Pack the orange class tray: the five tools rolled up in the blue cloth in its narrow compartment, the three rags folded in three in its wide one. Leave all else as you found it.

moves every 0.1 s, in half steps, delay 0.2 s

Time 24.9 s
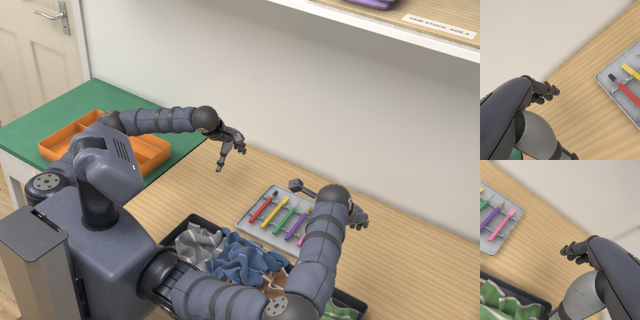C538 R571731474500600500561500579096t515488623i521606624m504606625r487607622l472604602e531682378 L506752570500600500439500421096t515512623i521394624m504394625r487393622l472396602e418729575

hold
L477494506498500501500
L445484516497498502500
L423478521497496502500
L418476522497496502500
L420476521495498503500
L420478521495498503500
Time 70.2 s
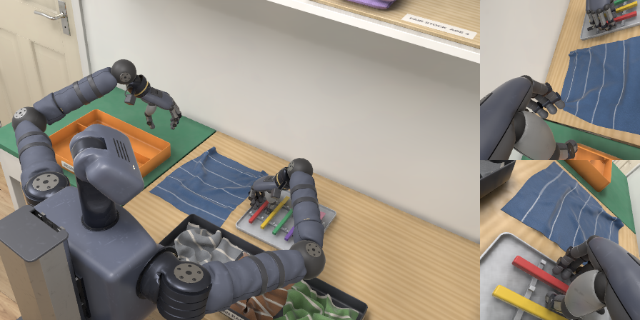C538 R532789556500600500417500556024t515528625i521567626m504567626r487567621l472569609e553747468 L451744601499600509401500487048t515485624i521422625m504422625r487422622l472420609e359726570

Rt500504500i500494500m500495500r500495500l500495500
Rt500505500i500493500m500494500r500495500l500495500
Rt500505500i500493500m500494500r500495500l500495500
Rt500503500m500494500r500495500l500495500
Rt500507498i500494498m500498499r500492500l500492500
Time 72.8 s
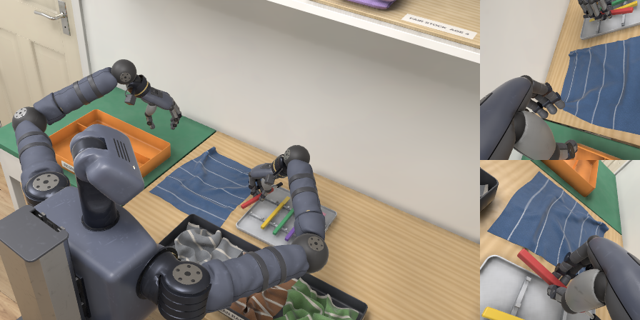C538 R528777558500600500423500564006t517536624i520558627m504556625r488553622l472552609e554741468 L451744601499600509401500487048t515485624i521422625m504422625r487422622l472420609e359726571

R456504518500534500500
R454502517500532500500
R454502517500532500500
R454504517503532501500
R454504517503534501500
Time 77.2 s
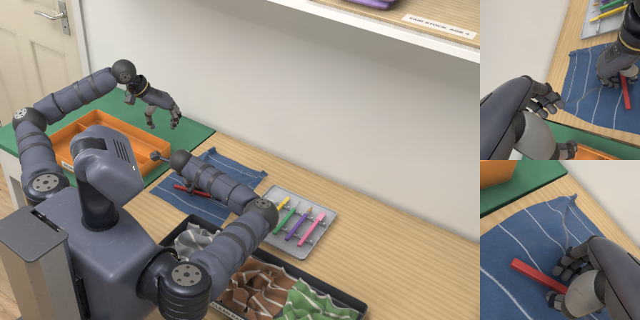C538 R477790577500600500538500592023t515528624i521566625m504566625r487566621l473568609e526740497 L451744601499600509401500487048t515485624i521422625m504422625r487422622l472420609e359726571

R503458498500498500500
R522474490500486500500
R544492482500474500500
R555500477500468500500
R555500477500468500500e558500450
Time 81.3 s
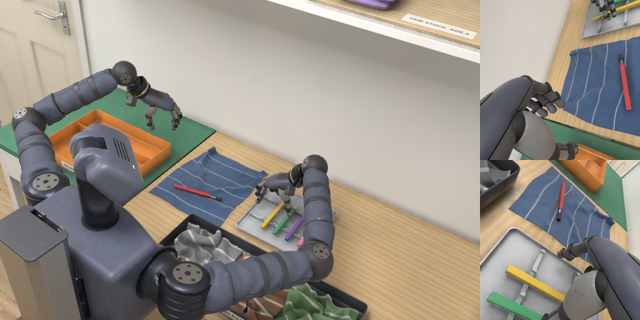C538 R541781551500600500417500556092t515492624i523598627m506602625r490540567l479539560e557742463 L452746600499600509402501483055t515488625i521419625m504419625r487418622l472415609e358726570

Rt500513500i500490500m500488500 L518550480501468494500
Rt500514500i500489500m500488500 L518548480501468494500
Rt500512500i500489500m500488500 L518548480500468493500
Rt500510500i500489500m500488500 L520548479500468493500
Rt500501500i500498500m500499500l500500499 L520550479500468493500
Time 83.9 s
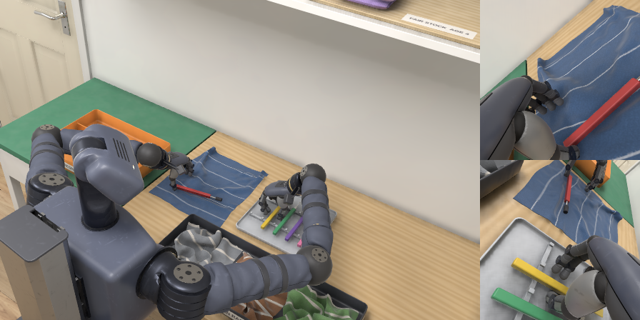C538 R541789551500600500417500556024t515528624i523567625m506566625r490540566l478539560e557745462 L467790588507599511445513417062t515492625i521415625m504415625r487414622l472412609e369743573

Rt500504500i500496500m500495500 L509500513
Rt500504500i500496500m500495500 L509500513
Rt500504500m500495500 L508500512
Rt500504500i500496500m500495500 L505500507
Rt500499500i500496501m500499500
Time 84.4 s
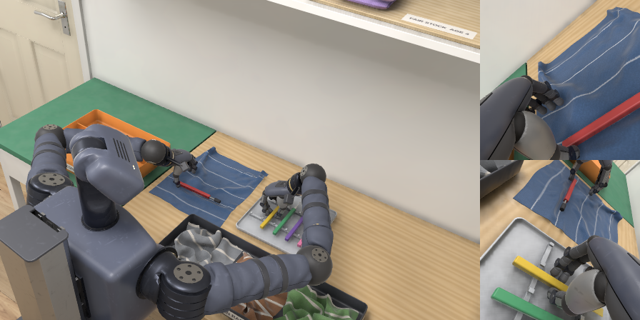C538 R541789551500600500417500556012t515533624i523562625m506559626r490540566l478539560e557745462 L469790592507599511445513417062t515492625i521415625m504415625r487414622l472412609e371743574

Ri500496500m500500499
Ri500495500
R500498500i500494500 L499498498
R500486500t500506498i500498499m500498499 L496484498
R500470500t501512497i499497498m500495498r500500498l501500498 L494468499
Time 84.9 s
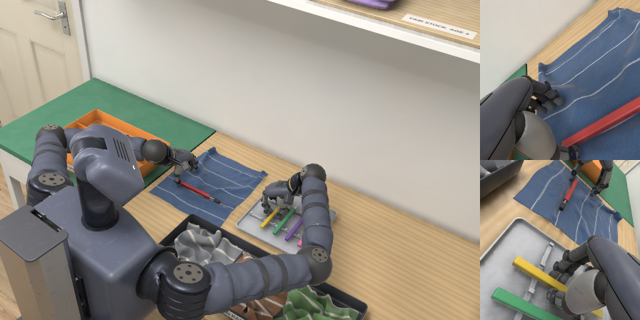C538 R541789551500600500417500556011t515532625i524557626m506558625r490540566l478539560e557745462 L470790592508599511445514417062t515492625i521415625m504415625r487414622l472412609e371743574

R500462500t502517495i499496497m499493497r500500497 L493460500
R500462500i498494497m499493497l501501497 L492460498
R499464498r500500497 L492460498e496480501
R496466501500502500500t502513496r500500497l501500498 L493462500e494476502
R480480509500514500500i499493498m500493497r500500497l500500498e504486495 L489466502501508502500
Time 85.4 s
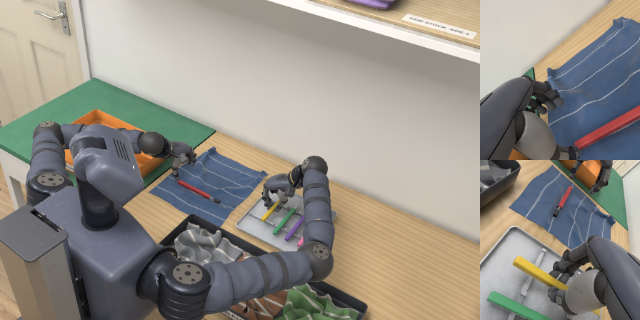C538 R541781551500600500417500556007t515535624i524557625m506557625r490540564l479540557e557742463 L468781592508599511445514417062t515492625i521415625m504415625r487414622l472412609e370740574

R461496517500528500500r500500497l500500498 L486472505501516504500
R452502518500534500500 L486474507499518503500
R450504519500534500500r500500497l500501498 L487476509499518503500
R451506521500534500500 L487474509501518504500
R451504521500534500500 L486474507501518504500
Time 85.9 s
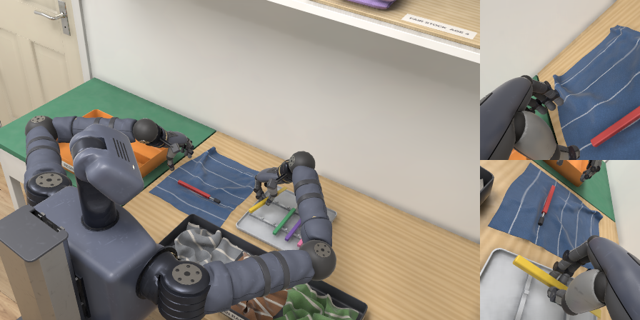C538 R532778554500600500430500572007t515534624i524557625m506557625r490540560l479540554e558739461 L465773593507599511436512424062t515492625i521415625m504415625r487414622l472412609e366735573

R450504519500534500500t501514495r500501498l500501498 L486476507499518503500
R450504519500534500500e497486509 L487474509499518503500
R450506519500534500500e492484520 L487474509499518503500
R452504518500534500500r499501499e490486521 L486476507501520504500
R450504519500534500500 L486476507501520504500
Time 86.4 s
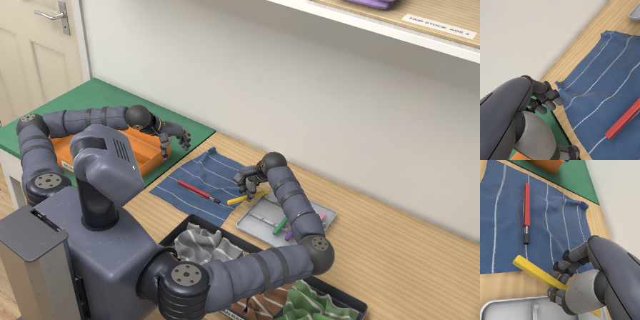C538 R519779560500600499456501590007t515534624i524557625m506557625r490541557l478542551e557738464 L461766595505599510424510436062t515492625i521415625m504415625r487414622l472412609e360732571

R451504521500534500500 L486474507499518503500
R450504519500534500500t500513496r500502500 L486474507499518503500
R452504518500534500500 L487476509499518503500
R452504518501534502500 L487476509501518504500
R451504521503534501500 L486474507501518504500
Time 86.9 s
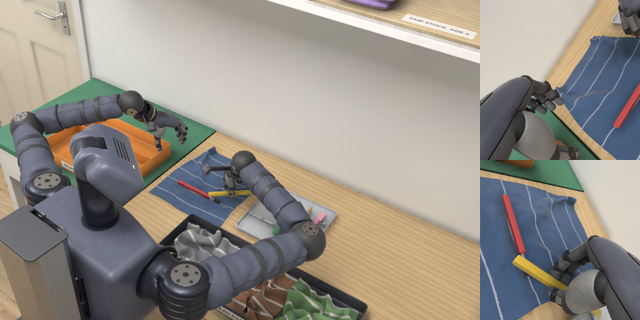C538 R506780565500600499487501599007t515534624i524557625m506557625r490542556l478542551e553735472 L457759597503600509413507451062t515492625i521415625m504415625r487414622l472412609e357730570

R451504521502534499500 L486474507501518504500
R452504518500534500500e460494547 L486476507499518503500
R452504518500534500500e455494548 L486476507498518504500
R450504519500534500500e449498549 L486474507501518504500
R450506519500534500500e443496551 L488474508501518504500
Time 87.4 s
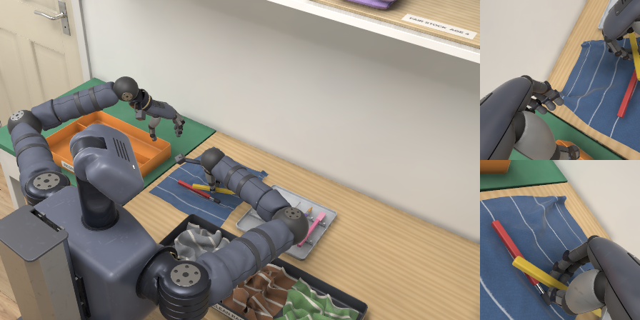C538 R493782571500600500519500598007t515534624i524556625m506557625r490543556l478542551e543735484 L453752600501600509406504467062t515492625i521415625m504415625r487414622l472412609e356728569

R453504520500534500500e439498549 L487476509499518503500
R453504520500534500500 L487474509499520503500
R455504519500532500500 L487476506501518504500
R471504510500520500500 L492486503499510503500
hold
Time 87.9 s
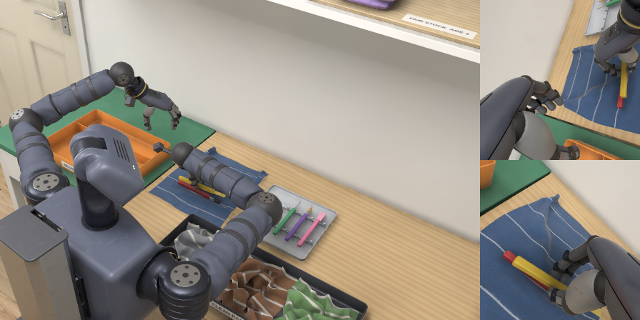C538 R479783576500600500549500587007t515534624i524556625m506557625r490543556l478542551e528734497 L449745602499600509401501484062t515492625i521415625m504415625r487414622l472412609e357726570

hold
hold
hold
hold
R498510501
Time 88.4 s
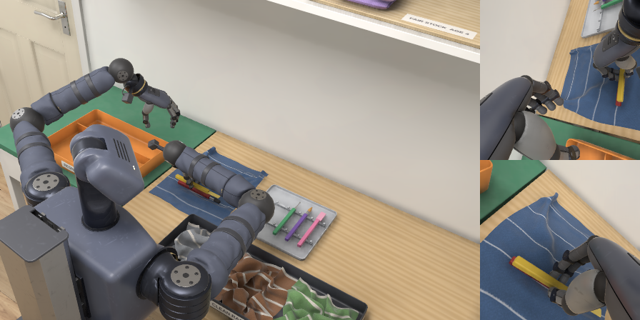C538 R477783577500600500554500584007t515534624i524556625m506557625r490543556l478542551e523735500 L449744602499600509401500487062t515492625i521415625m504415625r487414622l472412609e358726570

R498518501500502500500
R498522501
R499522503500502500500
R500514500
hold
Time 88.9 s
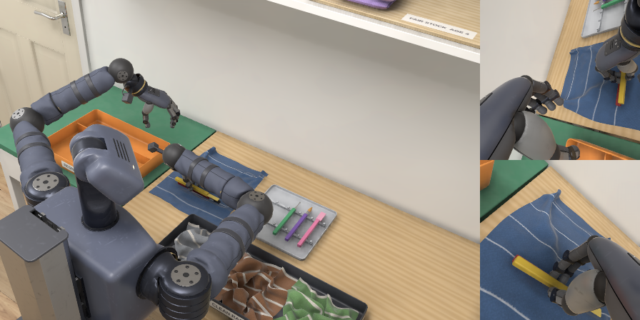C538 R477787577500600500555500584007t515534624i524556625m506557625r490543556l478542551e522737500 L449744602499600509401500487062t515492625i521415625m504415625r487414622l472412609e358726570

hold
hold
Rt501510497i499495498m500495498
Rt500503499i500498499m500498499
R500500500t500499500i500501500m500501500
Rt500498500i500502500m500502500
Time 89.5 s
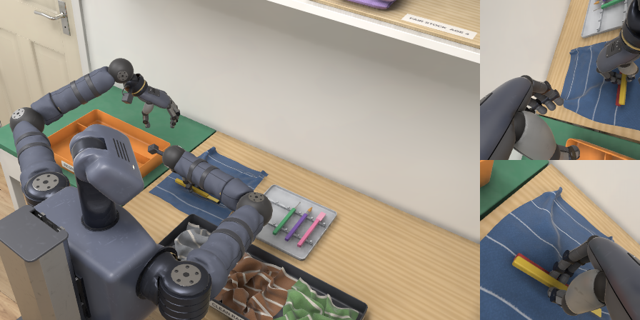C538 R477788577500600500555500584008t515534624i524556625m506557625r490543556l478542551e522738500 L449744602499600509401500487062t515492625i521415625m504415625r487414622l472412609e358726570

Rt500497500i500504500m500504500
Rt500496500i500505500m500504500
Rt500493500i500509500m500508500r500498503l501498502
Rt500496500r500499503l501497503
Rr500498506l500498505
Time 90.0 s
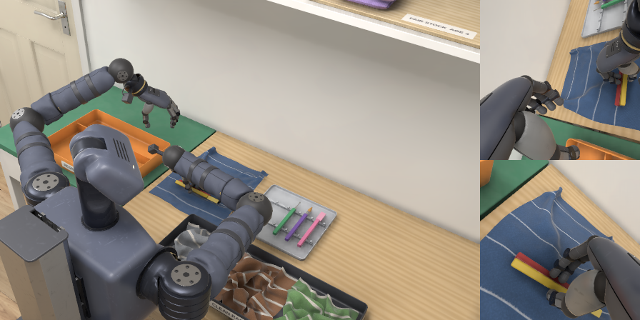C538 R477788577500600500555500584017t515530624i524561625m506561625r490543556l478542551e522738500 L449744602499600509401500487062t515492625i521415625m504415625r487414622l472412609e358726570

Rr500499503
Rr500500502l500500503
Rr500500502
Rl501500502
Rr500500502
Rr500500502l500500502
Rr500500502
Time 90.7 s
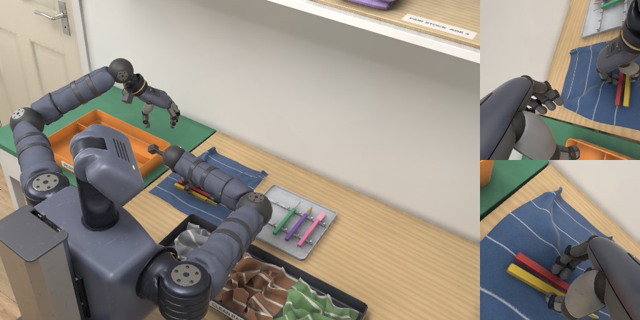C538 R477788577500600500555500584026t515526624i524567625m507567625r490541563l479539558e522738500 L449744602499600509401500487062t515492625i521415625m504415625r487414622l472412609e358726570

Rl500500501
Rr500499501
Rr500499501
R500496500t500497500i500502500m500503500
R500484500
R500472500t500498500i500502500
R500466500
R505468497500498500500e506478498
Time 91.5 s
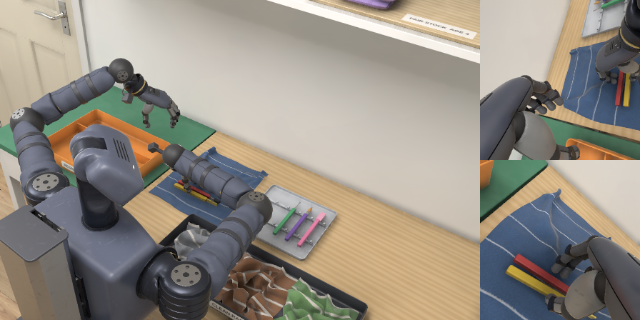C538 R477786578500600500555500584030t515524624i524569625m507569625r490540566l478539559e522737500 L449744602499600509401500487062t515492625i521415625m504415625r487414622l472412609e358726570

R524480489500486500500e534484482
R545494481500474500500e558496465
R558500475500468500500e571504451
R557498473500466500500e567502449
R554500473500464500500e561502448
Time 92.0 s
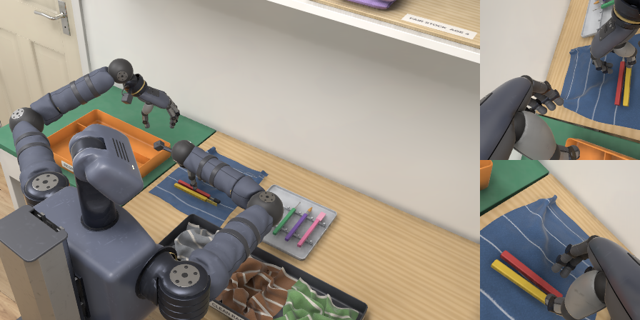C538 R483781575500600500543500590031t515524624i524570625m507570625r490540566l478539559e529734496 L449744602499600509401500487062t515492625i521415625m504415625r487414622l472412609e357726570

R554500475500464500500e556504447
R556500476498466501500e552504445
R557500473498466501500e546504447
R555500474500466500500e545498442
R555500474500466500500e537502448
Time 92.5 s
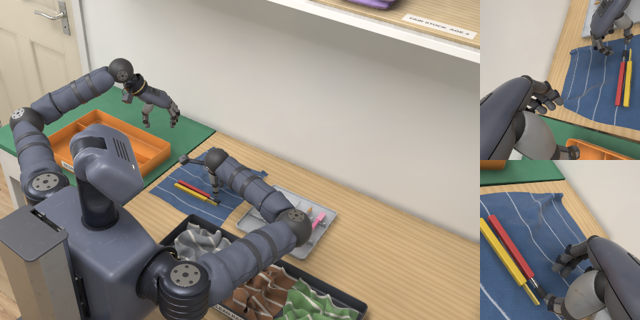C538 R498781568500600500512500599031t515524624i524570625m507570625r490540566l479539559e545734482 L449744602499600509401500487062t515492625i521415625m504415625r487414622l472412609e358726570

R556498476500466500500e533506449
R556500476500466500500e529502451
R555502474500466500500
R555500474500466500500
R556498476500466500500
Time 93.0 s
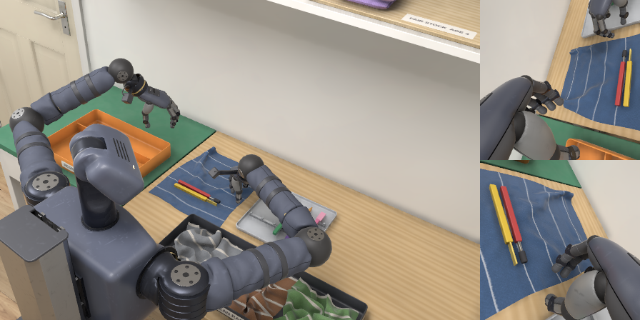C538 R513781561500600500480500598031t515524624i524570625m507570625r490540566l479539559e555735468 L449744602499600509401500487062t515492625i521415625m504415625r487414622l472412609e357726570

R555500474500466500500
R555500474500464500500
R555502474500464500500
R556502476500466500500
R555500477500466500500
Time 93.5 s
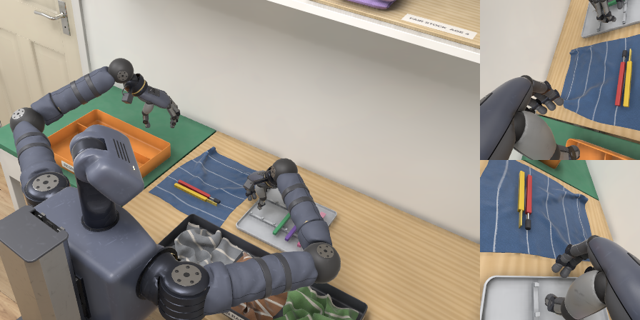C538 R529781554500600500449500586031t515524624i524570625m507570625r490540566l479539559e560737458 L449744602499600509401500487062t515492625i521415625m504415625r487414622l472412609e358726570

R555500474499466498500
R555500474499464498500
R555498474500464500500e498492508
R550502478500468500500e497494509
R531510486499480498500
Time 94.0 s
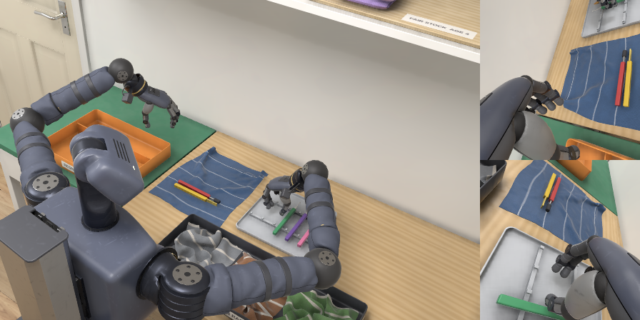C538 R544781548500600500424500566031t515524624i524570625m507570625r490540566l479539559e560740456 L449744602499600509401500487062t515492625i521415625m504415625r487414622l472412609e358726570

R509520496
R500524500
R500526500
R500526500
R500524500
